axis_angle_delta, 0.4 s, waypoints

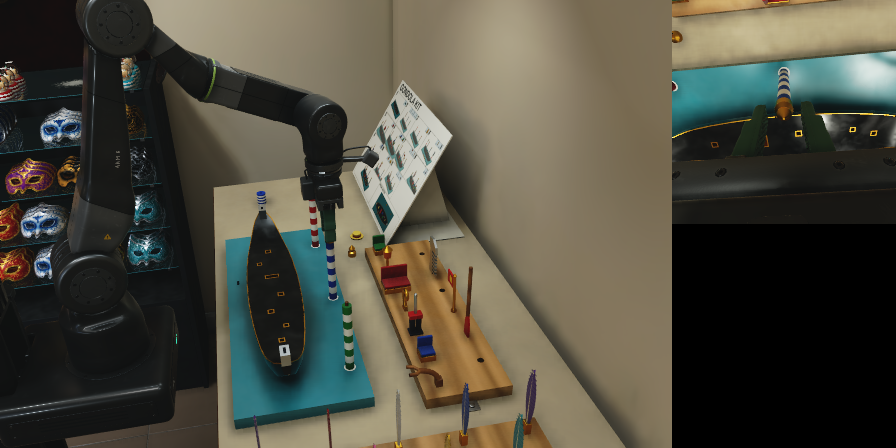R 496 54 182, 0 0 -100, 0 -100 0, 33. Base. Camera 353 -1007 805, 13 86 -50, 98 -18 -5

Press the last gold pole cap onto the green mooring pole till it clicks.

position: 0.1 0.0 0.9; gripper: 3.3
